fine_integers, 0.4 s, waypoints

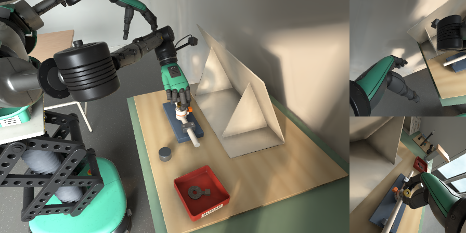R 523 -296 94, 0 0 -100, -9 -100 0, 18, tips 14 32 124, 25 63 125, 7 66 125, -10 43 56, -22 42 50. L 496 -42 261, 0 0 -100, -100 0 0, 96, tips 15 12 123, 21 -106 124, 4 -106 125, -13 -107 122, -28 -104 102. Camera 269 -786 533, 31 67 -67, 89 -46 -5
52302,-29576,9429,31378,-1352,10,1765,1410,3212,12396,2484,6318,12548,659,6636,12522,-998,4297,5587,-2194,4189,5045,49561,-4152,26075,-22227,22195,33,9600,1510,1198,12309,2108,-10568,12423,399,-10622,12529,-1252,-10687,12156,-2814,-10439,10221

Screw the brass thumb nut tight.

52444,-29278,9463,31192,-3040,-100,326,1669,4482,11994,2295,5454,12326,626,5860,12282,-1009,4322,5578,-2159,4190,5034,49548,-4043,26123,-22238,22195,26,9600,1510,1198,12309,2108,-10568,12423,399,-10622,12529,-1252,-10687,12156,-2814,-10439,10221
